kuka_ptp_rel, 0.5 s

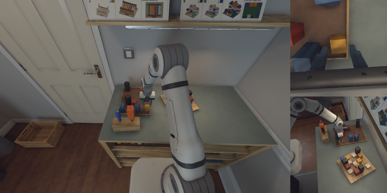R joints -16 39 105 -1 36 15, 571 141 78, 0 -1 -100, 2 -100 1, 47. Torso joints 583. Base. Camera 4 151 755, 69 1 -72, 1 -100 0

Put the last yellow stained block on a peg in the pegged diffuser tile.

PTP_REL {A1 -0.03, A2 1.28, A3 0.10, A4 -0.02, A5 -1.37, A6 0.05}
